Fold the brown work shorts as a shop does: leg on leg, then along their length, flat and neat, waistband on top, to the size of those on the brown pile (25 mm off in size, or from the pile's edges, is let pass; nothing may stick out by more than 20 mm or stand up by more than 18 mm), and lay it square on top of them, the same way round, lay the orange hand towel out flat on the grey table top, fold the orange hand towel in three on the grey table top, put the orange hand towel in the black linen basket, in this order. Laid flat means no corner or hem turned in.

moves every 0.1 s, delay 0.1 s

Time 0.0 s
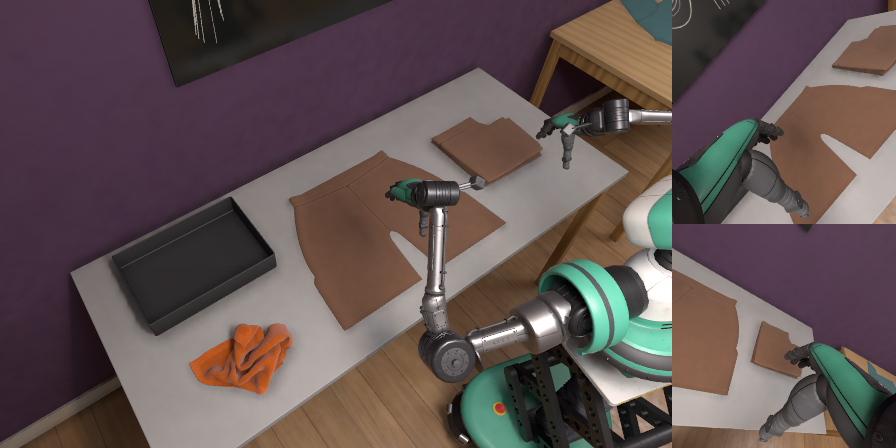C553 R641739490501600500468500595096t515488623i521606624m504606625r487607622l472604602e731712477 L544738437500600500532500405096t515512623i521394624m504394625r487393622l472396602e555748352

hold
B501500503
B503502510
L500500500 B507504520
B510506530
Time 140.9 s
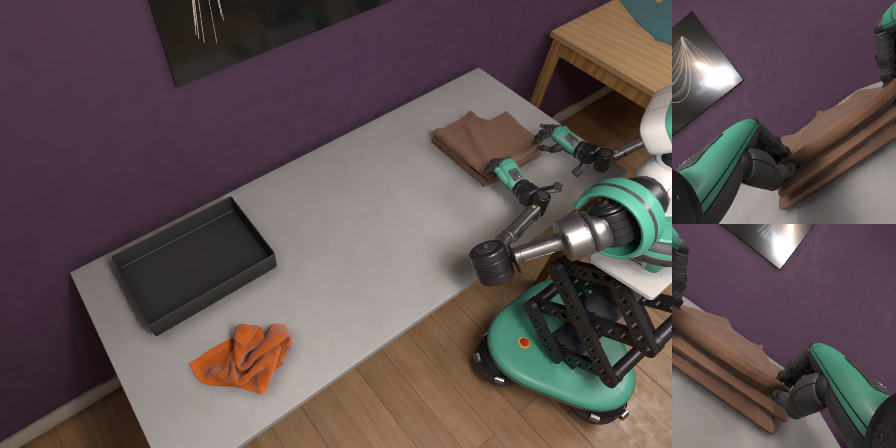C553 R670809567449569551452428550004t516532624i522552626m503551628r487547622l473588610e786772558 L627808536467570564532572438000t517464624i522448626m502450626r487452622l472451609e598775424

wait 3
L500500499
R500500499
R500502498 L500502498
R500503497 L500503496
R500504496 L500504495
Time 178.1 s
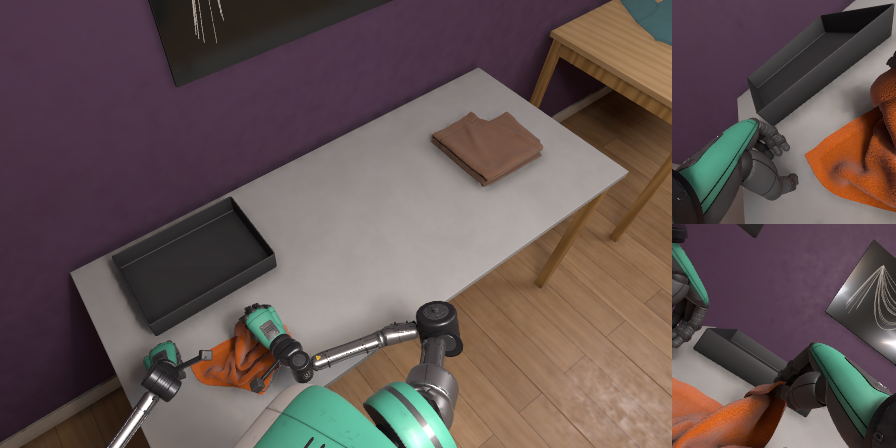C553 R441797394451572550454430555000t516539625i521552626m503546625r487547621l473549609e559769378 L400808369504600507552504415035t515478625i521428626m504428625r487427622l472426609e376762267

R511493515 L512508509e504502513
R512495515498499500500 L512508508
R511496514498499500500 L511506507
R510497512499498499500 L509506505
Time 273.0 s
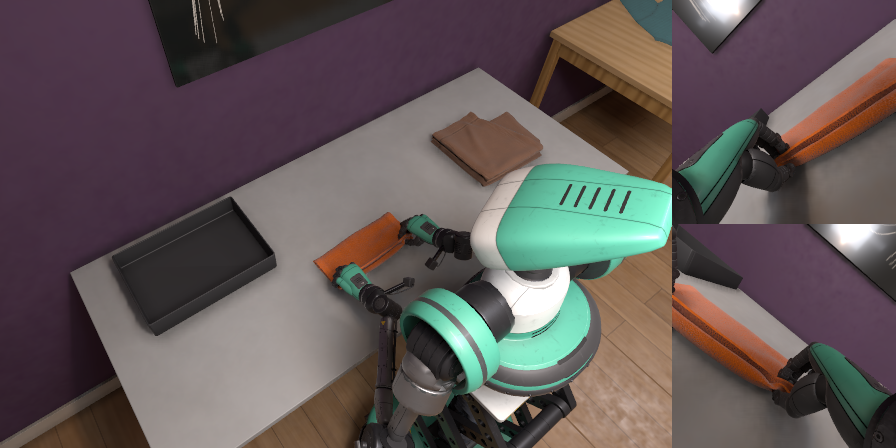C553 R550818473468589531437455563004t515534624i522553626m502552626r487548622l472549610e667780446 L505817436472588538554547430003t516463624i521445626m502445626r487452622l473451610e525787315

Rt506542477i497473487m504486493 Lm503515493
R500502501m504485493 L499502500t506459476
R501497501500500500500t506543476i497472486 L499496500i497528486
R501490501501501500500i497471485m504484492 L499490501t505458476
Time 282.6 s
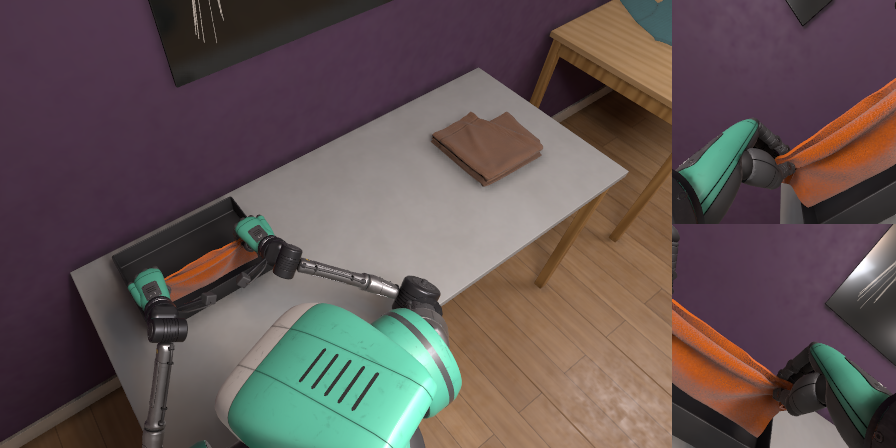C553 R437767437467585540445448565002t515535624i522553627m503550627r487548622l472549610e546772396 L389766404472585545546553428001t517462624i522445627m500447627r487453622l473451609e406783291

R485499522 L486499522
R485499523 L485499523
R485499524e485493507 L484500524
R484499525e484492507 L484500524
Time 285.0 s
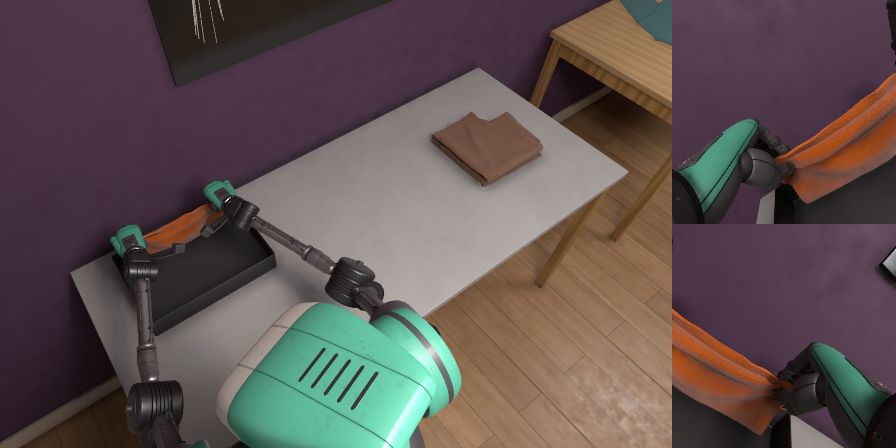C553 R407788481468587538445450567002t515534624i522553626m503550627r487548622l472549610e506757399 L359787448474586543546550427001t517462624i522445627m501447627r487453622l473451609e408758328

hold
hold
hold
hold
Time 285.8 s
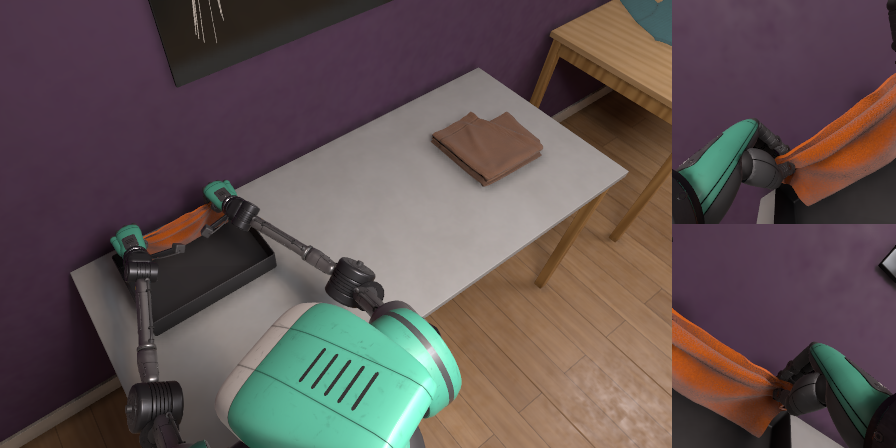C553 R407788481468587538445450567002t515535624i522553626m503550627r487548622l472549610e506757399 L359787448474586543547550427001t517462624i522445627m501447627r487453622l473451609e408758328

hold
hold
hold
hold
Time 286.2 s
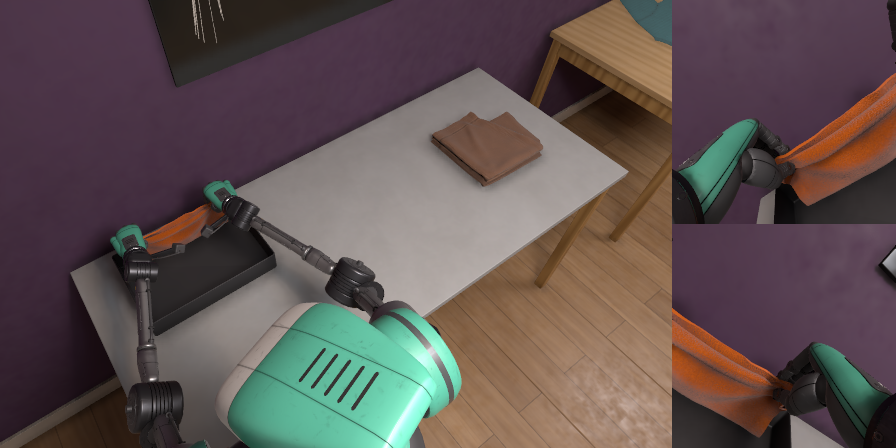C553 R407788481468587538445450567002t515535624i522553626m503550627r487548622l472549610e506757399 L359787448474586543547550427001t517462624i522445627m501447627r487453622l473451609e408758328

hold
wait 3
R501503499 L501503499499500500500
R502507497499500499500 L503507497
R504510496 L504510496498500499500
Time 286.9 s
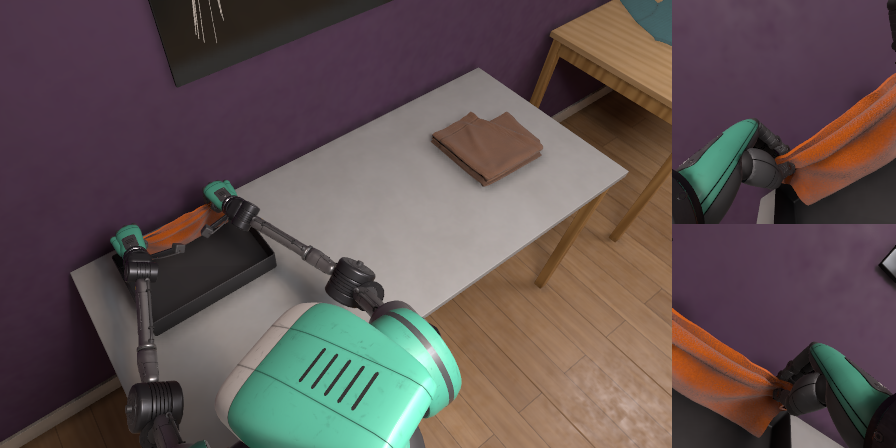C553 R407789481468587538445450567002t515535624i522553626m503550627r487548622l472549610e506757399 L359787448474587543547550427001t517462624i522445627m501447627r487453622l473451609e408758328

R504511495498500499500 L504511495
R505512494498500499500 L505512494498500498500
R505511493498500498500 L505513493498500498500
R506513492498500498500 L506511492497500498500
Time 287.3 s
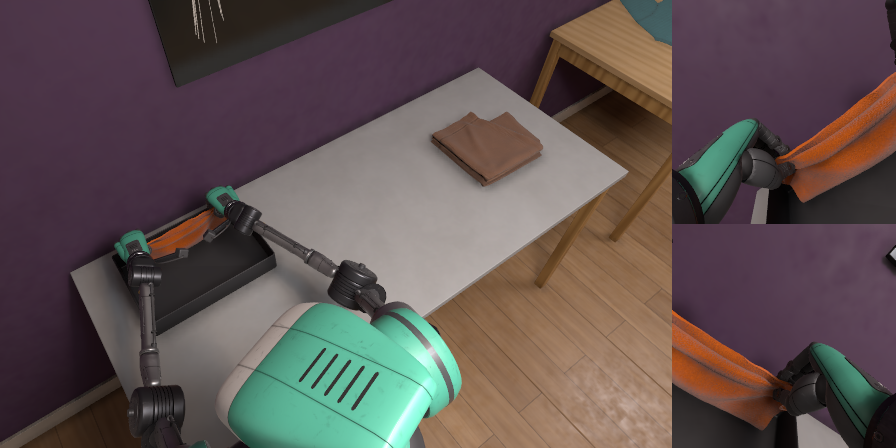C553 R409793479469588536444453568002t515534624i522553626m503550627r487548622l472549610e508760398 L361792446475588540547547426001t517462624i522445627m501447627r487453622l473451609e408761326

R506512490497500498500 L507513490497500498500
R508513489496500498500 L508512489497500498500t505456474
R508513489497500498500 L508513489497500497500
R509513489497500497500 L508512489496501497500
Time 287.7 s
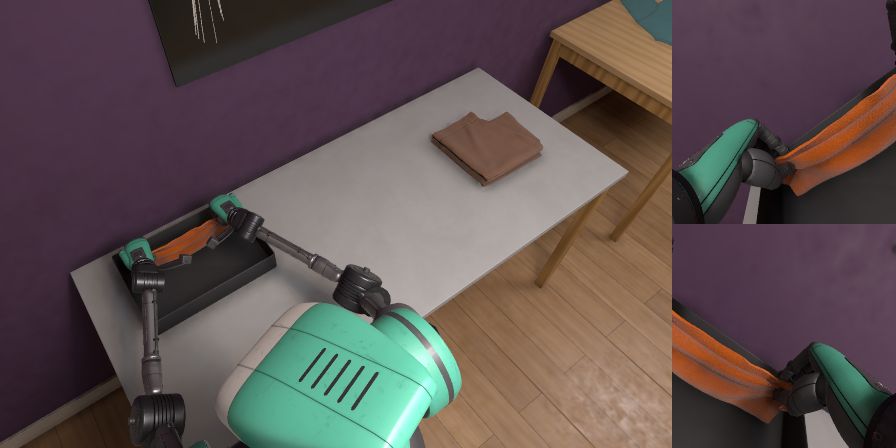C553 R412800474472591532443458570002t515534624i522553626m503550627r487548622l472549610e512764397 L365798441478591536549542424001t517463624i522445627m501447627r487453622l473451609e408766322

R508513489496500497500 L508513488496500497500
R508513489496500497500 L508513489496500498500
R508513489496500497500e509504500 L508513489496500498500
R508512489497500497500e510504500 L508512489497500497500
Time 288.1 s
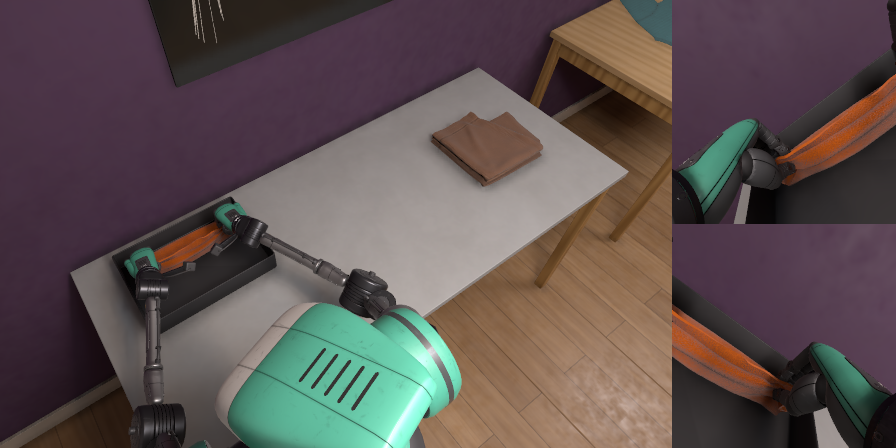C553 R415805470476593528442463572002t515534625i522553626m503550627r487548622l472549610e515766397 L368803437481593532550537422001t517463624i522445627m501447627r487453622l473451609e408768320

R508512489497500498500 L508512489497500497500
R508512489496500498500 L507511490497500497500
R507510491496500498500 L507510490497500498500
R506510491497500498500 L507509491497500498500
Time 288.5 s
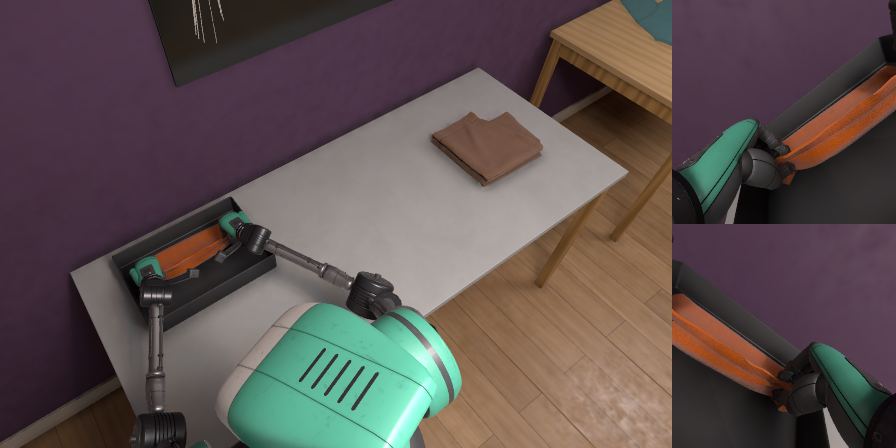C553 R419810465479595523440469574002t515534625i522552626m503550627r487548621l472549610e519769396 L371809432485595527552531420001t517463624i522445627m501447627r487453622l473451609e408772316

R506509492498500498500 L507509491497501498500
R505507492498500498500 L505507492497501498500
R505506494498500498500 L504506493
R503503496 L503504497499500499500
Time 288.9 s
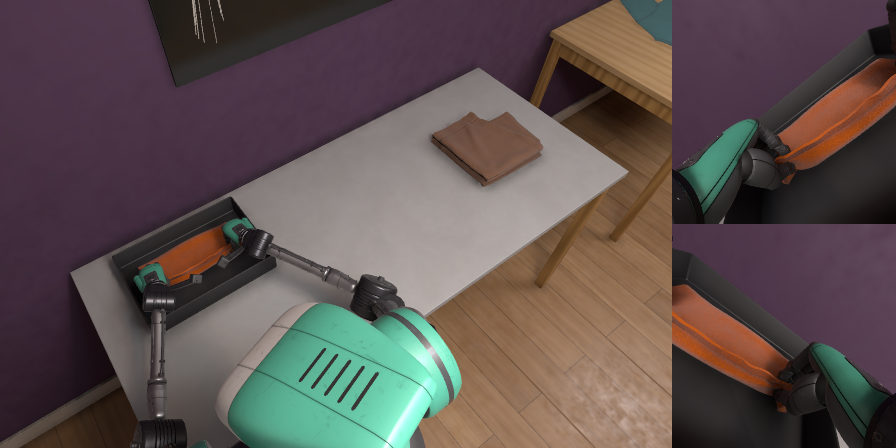C553 R421814462482596520440473575002t515534625i522552626m503550627r487548621l472549610e521770395 L374812428488596524552527419001t517463624i522445627m501448627r487453622l473451609e409774313

hold
hold
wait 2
Rt505541479i496476488m502489493r500502501l499503500 Lt504461478i496525488m504512493r500497501l499497500
Rt502518493i499499499m501507499r500510501l497512502 Lt500484493i498503498m503497498r499488501l497486502
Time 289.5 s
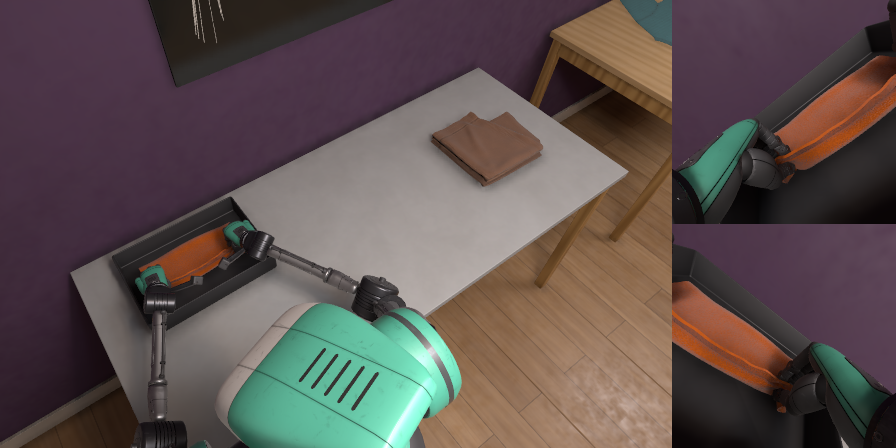C553 R422815461482597519439474575002t515534625i522552626m503550627r487548621l472549610e521771395 L374813428488597523552526419001t517463624i522446627m501448627r487453622l473451609e409774313

Rt500489500i499520500m501525500r499525501l498526502 Lt498514500i499482500m502475501r499473501l498473501
Rt499477500i500527499m501526499r500532500l500527500 Lt498527500i499477499m501476499r500469500l500472500
Rt500472500i498526497m501520498r501522499 Lt499531500i499479498m502480498r501479499
Rt500483500i499515499m500512499r501511499l502511498 Lt500518500i499485498m501489498r501489498l501489498
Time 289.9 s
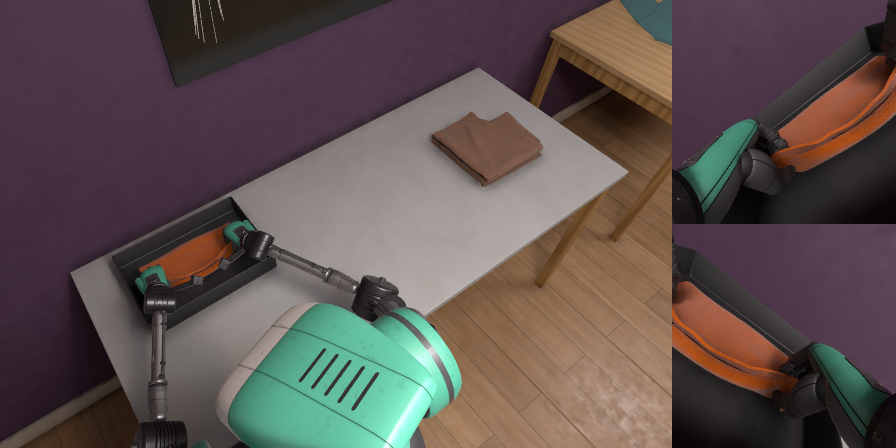C553 R422815461482597519439474575038t515521625i522574626m504574626r487576623l470576611e521771395 L374814428488597523552526419038t515479625i521427627m503425626r486424623l471423611e409774313

Rt500495500i499504500r501504499l502506499 Lt500505500i500494499m500495500r501496499l501495499
R500500500l501504499 Lt500499500l501497499
Rr500501500 Lt500498500
Rt500501500
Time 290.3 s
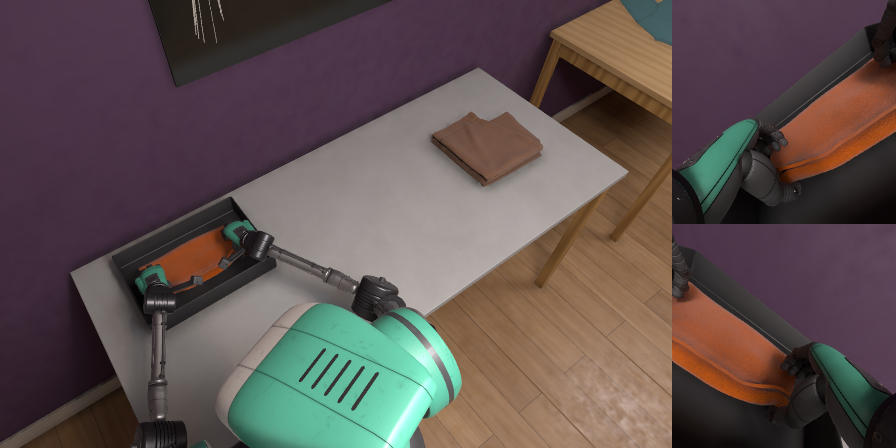C553 R422815461482597519439474575056t515511624i521582626m504582625r488583622l472584609e521771395 L374813428488597523552526419055t515489624i521418625m504418626r488418622l472416609e409774313

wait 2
R502499497 L502499497
R505498493499500500500 L505498493499500500500e496502493
R507496491499500499500 L506495490
R507493490499499499500 L507492490499500499500
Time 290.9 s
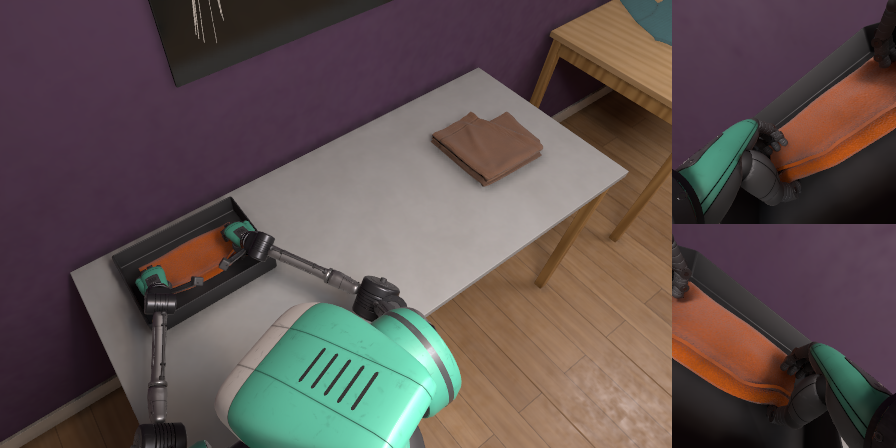C553 R423814459482597518440475575056t515511624i521582626m504582625r488582622l472584609e524772395 L376813426488597522552525418055t515489624i521418625m504418626r488418622l472416609e408775311

R507488490498499499500 L507489490498500499500
R506484491498500499500 L506484491498500499500
R506480492 L504480492
R505479493 L504478494
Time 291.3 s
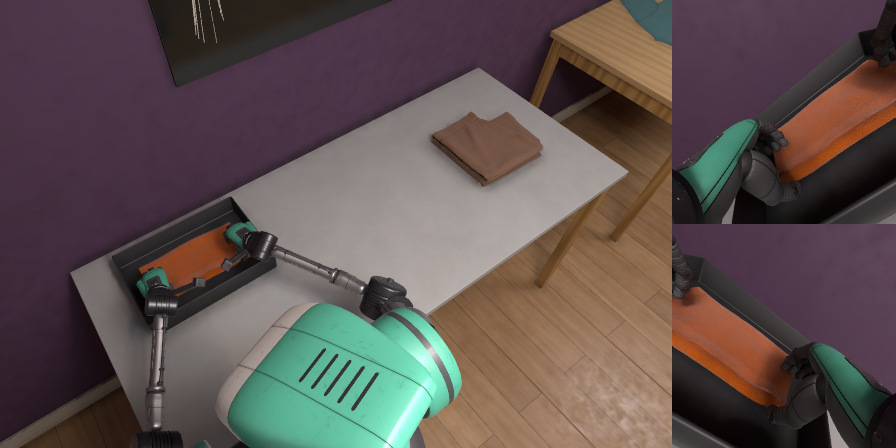C553 R425810456484597517439477576056t515511624i521582626m504582625r488582622l472584609e526772396 L378809423489597521552523418055t515489624i521418625m504418626r488418622l472416609e407776308

R504477494 L504477495
R503477496501500500500 L503476496501500500500
R503477496 L503477496
R503477495501500501500 L503477495501500501500
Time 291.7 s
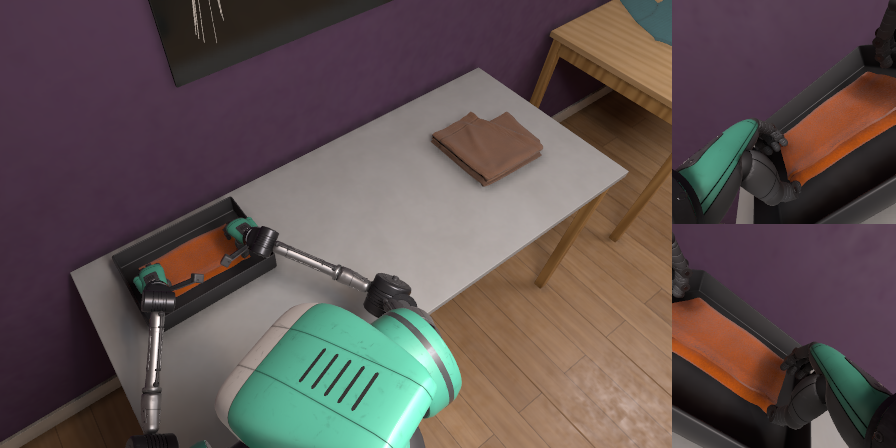C553 R427801454484597517439476576056t515511624i521582626m504582625r488582622l472584609e529771397 L379799420489597521552524418055t515489624i521418625m504418626r488418622l472416609e405775307

R504478494e507494505 L504477495501500501500
R505479494501499501500 L504479494501500501500
R504480494 L504481494501500501500
R504482494501500501500 L504483494
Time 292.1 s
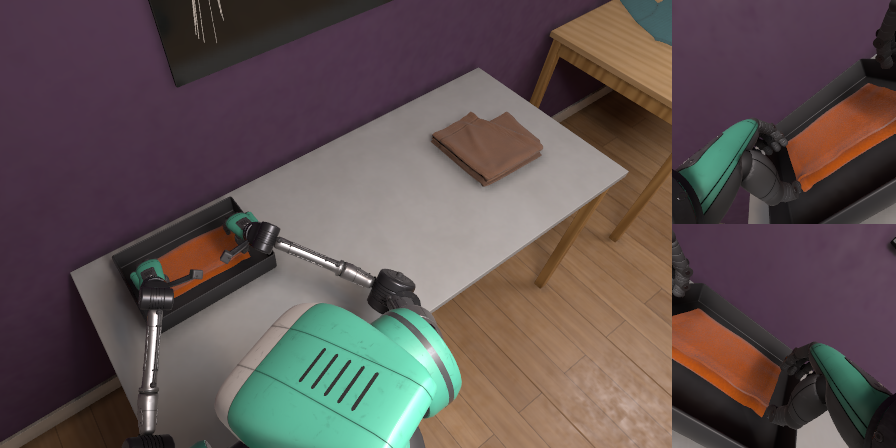C553 R429790451482597519439474575056t515511624i521582626m504582625r488582622l472584609e532768399 L381789418488597523552526419055t515489624i521418625m504418626r488418622l472416609e403775306

R503484495 L503484495501500500500
R503487496501500500500 L503486496501500500500
R503491497501500500500 L503491497
R502496498 L501495498
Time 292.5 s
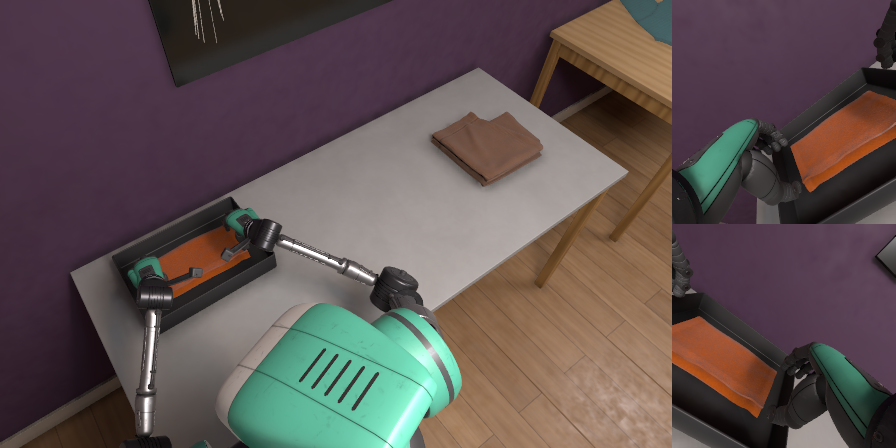C553 R430785450481596520439473575056t515511624i521582626m504582625r488582622l472584609e533768400 L382784416487596524552527419055t515489624i521418625m504418626r488418622l472416609e403774305

hold
hold
hold
R503494495501500501500t500494500i500506500m500506500r500506500l500506500 L503494494502500502500t500505500i500495500m500495500r500495500l500495500
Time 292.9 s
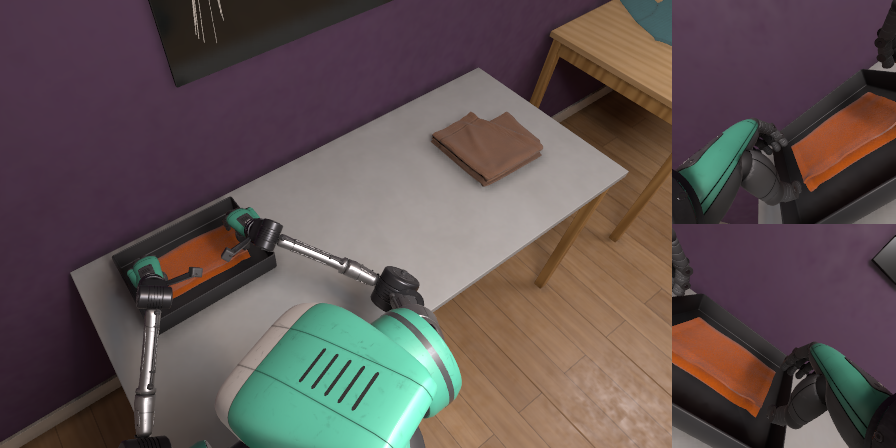C553 R430784449481596520440472575056t515511624i521582626m504582625r488582622l472584609e533768400 L383783416487596524552527419055t515488624i521418625m504418626r488418622l472416609e402774305

R508488490503500502500t500489500i500511500m500511500r500512500l501508499 L505488488504500503500t500511500i500489500m500489500r500489500l501493499
R512483485505500503500t500489500i500511500m500511500l501507498 L506484481504500503500t500511500i500489500m500489500r500489500l501493499
R514482481505500504500l500505498 L507482477505500503500e494504480
R516482480505500504500 L509481475505500504500l500496499e494504477
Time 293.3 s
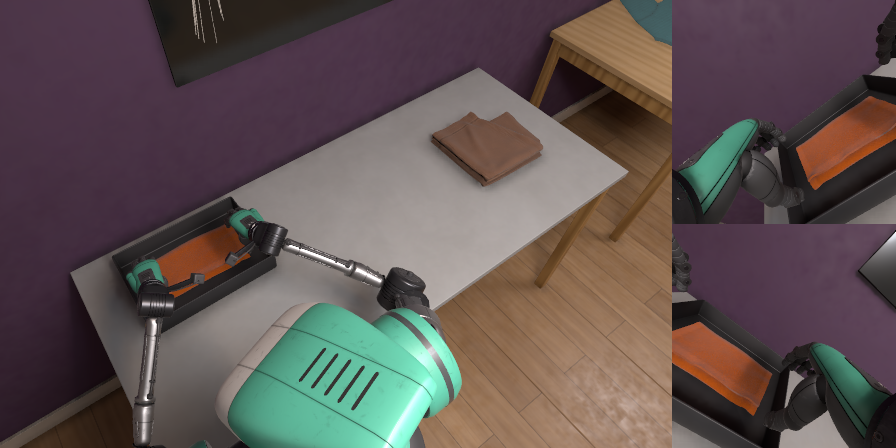C553 R433779445478594525441467573077t515501625i521593626m504593625r487594622l473591608e537768399 L384778411484594529551533420076t515499624i521407625m504407626r488407622l473408608e402776301

R518483479505500504500 L509482473506500504500l499497499e495505475
R519484478506500504500 L510484472506500504500t500501500
R520486477506500504500 L510486471505500504500
R520487478505500503500l500502499 L510487471505500504500
